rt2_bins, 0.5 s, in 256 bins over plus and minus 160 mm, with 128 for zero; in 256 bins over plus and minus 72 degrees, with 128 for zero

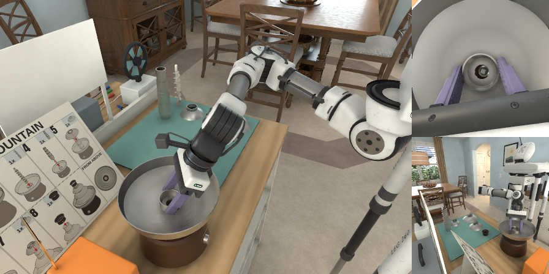R 619 333 155, 39 35 -85, 67 -74 0, 51. Base. Camera 351 648 654, 38 -69 -62, -87 -49 0

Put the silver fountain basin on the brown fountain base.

0 128 128 118 128 128 128 171 128 128 128
